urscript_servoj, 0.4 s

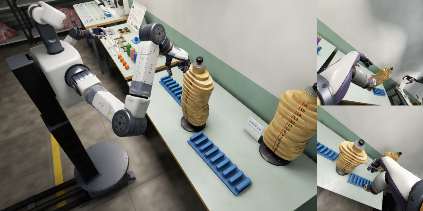R joints 1 87 49 110 83 -107 29, 386 -501 531, 1 0 -100, 96 -28 1, 46, tips 15 16 125, 24 77 125, 6 77 125, -10 40 66, -21 39 60. L joints -14 48 36 130 123 -50 42, 395 252 476, 0 -100 1, -100 0 -8, 44, tips 15 -17 125, 23 -76 126, 6 -77 125, -10 -40 66, -21 -39 59. Torso joints 686. Base. Camera -110 -998 998, 44 58 -69, 76 -65 -6
servoj([0.0242, 1.5175, 0.8541, 1.9266, 1.4432, -1.8604, 0.5103]) # right
rq_move(133) # right
set_thumb([0.015, 0.016, 0.125]) # right
set_index([0.024, 0.077, 0.125]) # right
set_middle([0.006, 0.077, 0.125]) # right
set_ring([-0.010, 0.040, 0.066]) # right
set_little([-0.021, 0.039, 0.060]) # right
servoj([-0.2526, 0.8388, 0.6308, 2.2642, 2.1454, -0.8714, 0.7397]) # left
rq_move(137) # left
set_thumb([0.015, -0.017, 0.125]) # left
set_index([0.023, -0.076, 0.126]) # left
set_middle([0.006, -0.077, 0.125]) # left
set_ring([-0.010, -0.040, 0.066]) # left
set_little([-0.021, -0.039, 0.059]) # left
set_torso([0.686])
set_base([0.000, 0.000, 0.0000])

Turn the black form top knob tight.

servoj([-0.2629, 1.3795, 1.2842, 2.0258, 1.4495, -2.0124, 0.4485]) # right
rq_move(132) # right
set_ring([-0.010, 0.040, 0.065]) # right
servoj([-0.2539, 0.8364, 0.6297, 2.2648, 2.1445, -0.8713, 0.7376]) # left
set_thumb([0.014, -0.017, 0.125]) # left
set_torso([0.687])
set_base([0.000, 0.000, -0.0002])
